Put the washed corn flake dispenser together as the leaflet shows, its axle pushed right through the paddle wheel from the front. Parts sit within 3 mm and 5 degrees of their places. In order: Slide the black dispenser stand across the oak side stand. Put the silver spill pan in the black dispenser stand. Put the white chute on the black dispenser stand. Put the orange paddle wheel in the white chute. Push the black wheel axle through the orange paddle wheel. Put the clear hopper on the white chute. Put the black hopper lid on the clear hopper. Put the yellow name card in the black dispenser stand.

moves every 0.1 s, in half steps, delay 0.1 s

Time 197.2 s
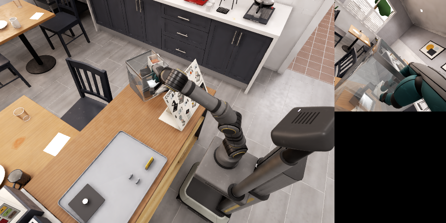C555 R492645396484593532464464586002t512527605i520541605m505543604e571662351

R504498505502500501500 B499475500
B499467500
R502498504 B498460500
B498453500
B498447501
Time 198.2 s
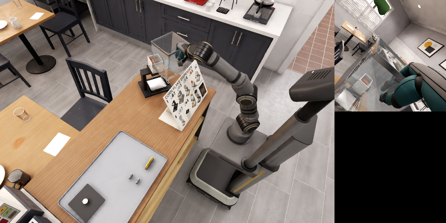C555 R523645439484593532464464586002t512527605i520542605m505543605e602661394

B497427501
B498428501
B498430500
B497432500
B497436500
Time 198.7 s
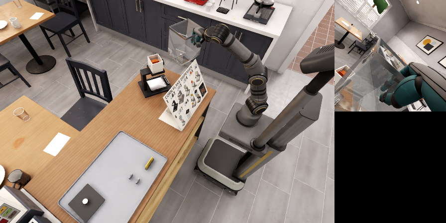C555 R544645471484593532464464586002t512527605i520542605m505543605e623661425

B498440500
B498446500
B498452501
Ri499499499m500499499 B498459501
B499466500
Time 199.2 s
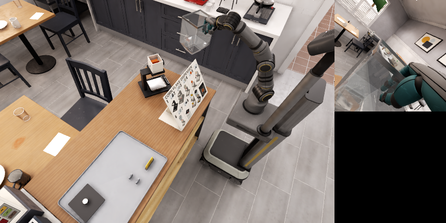C555 R560645493484593532464464586002t513527605i520542605m505543604e639661448

B499474500
B499482500
B499491500
B500496502
B500496507
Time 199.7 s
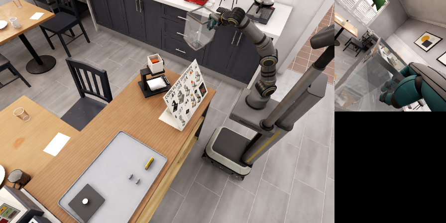C555 R565645500484593532464464586002t512527605i519541605m505543604e644661455

B500492513
B500488520
B501484527
B501480534
B501475540
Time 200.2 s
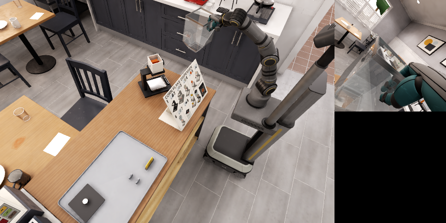C555 R564645496481593531457464583002t512527605i519541605m505544604e647661458

B501471547
B501468552
B502465558
Ri500501500m500497499 B502462563
B503459567
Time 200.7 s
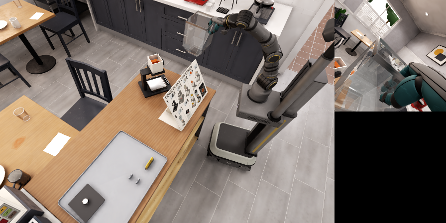C555 R565645487475593527441464572002t512527605i519541605m505543604e654661466

B503457571
B503454575
B503452578
B504451581
B504450583
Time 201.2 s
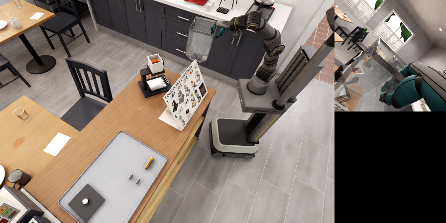C555 R569645476469593519423464553002t512527605i519541605m505543605e660661480

B504449585
B504448586
B504447586
B504447586
B504448586
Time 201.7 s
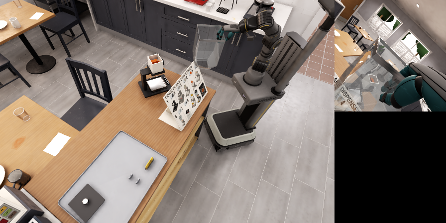C555 R577645465465593508411464526002t512527605i519541605m505543605e662661498

B504449584
B504450582
B504452580
B503454577
B503455574
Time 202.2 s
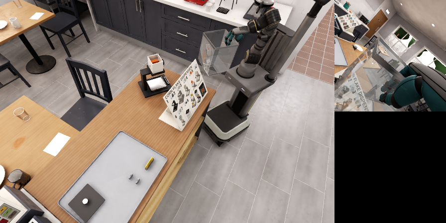C555 R587645457464593497407464498002t512527605i519541605m505543605e659661514

B503457570
B502460565
B502464560
B502467555
B502470550
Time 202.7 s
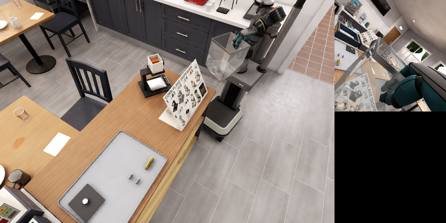C555 R597645454466593488410464477002t512527605i519541605m505543605e653661525

B501473544
B501477538
B500481531
B500485524
B500489518
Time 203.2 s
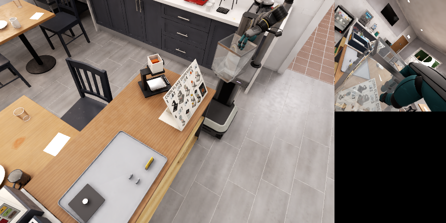C555 R602645453468593484414464465002t512527605i519541605m505543605e648661531

B500493511
B500496504
B501491501
B503478500
B505463500
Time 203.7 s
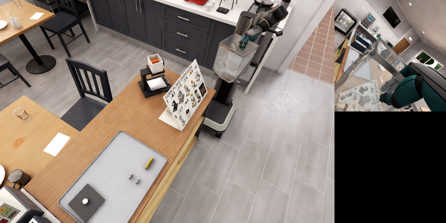C555 R601645453467593484415464463002t512527605i519541605m505543605e644661534

B507452499
B508444500
B508441500
B508443500
B507450500
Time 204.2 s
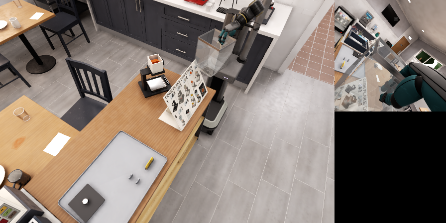C555 R572645466468593483414464463002t512527605i519542605m505543605e617661546

B505461500
B503474500
B502488500
hold
hold
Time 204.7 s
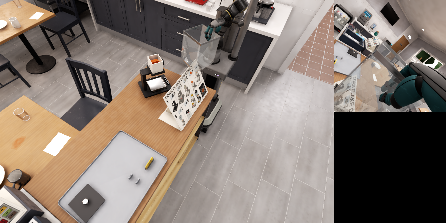C555 R561645471468593483414464463002t513527605i519542605m505542604e606661550

hold
Rt501510497m500499500
hold
hold
R477504516499504502500
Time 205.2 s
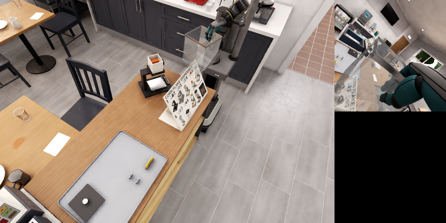C555 R562645471468593483414464463003t512527605i519542605m505543605e606661550

R452510533499508502500
R429514549497514501500
R418514559497516501500
R413512560496516502500
R410512563498516503500t504510498m499496498
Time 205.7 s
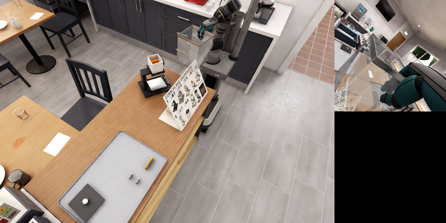C555 R548648480466593486412463471003t511527605i519542605m505544606e603658560

R410512563499518502500
R412510561499518502500
R412512561499518502500
R412514561498516503500
R412518561498516503500
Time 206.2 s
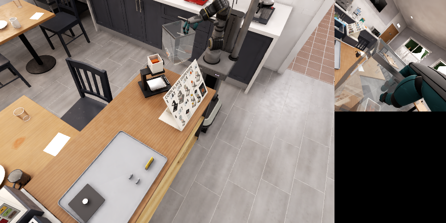C555 R530651494464593490409462483002t512528605i519542606m505543605e600657567

R413522560498518503500
R414528558498518503500
R417534558498518503500
R417540558499516502500
R422544554499516502500
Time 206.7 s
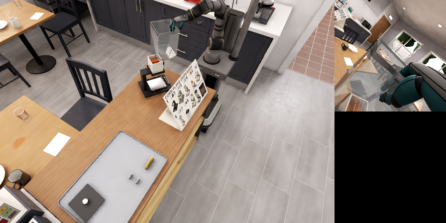C555 R511658507462592493408461495002t512527605i520542606m505543605e599657569

R433544547499514502500
R447540537498512503500
R467526524498508503500t503510497m500499499
R482510512
hold
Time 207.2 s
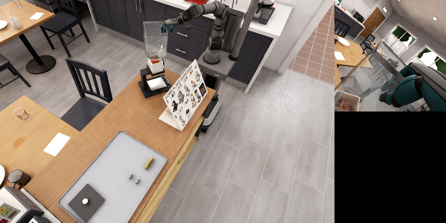C555 R501666514461592496408461502002t513528605i520542606m505543605e598657570

hold
hold
hold
hold
R501498498
